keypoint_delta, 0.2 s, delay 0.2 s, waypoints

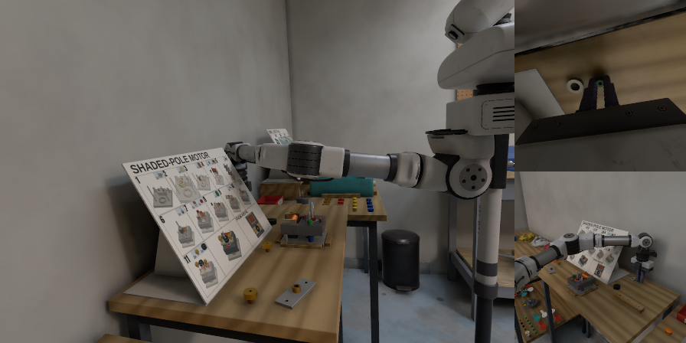R -81 283 1032, 0 100 0, 31 0 95, 13. Base. Camera 304, -1 13 99, 100 7 0

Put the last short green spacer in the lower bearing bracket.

R570470460502500504498500496 B500500500
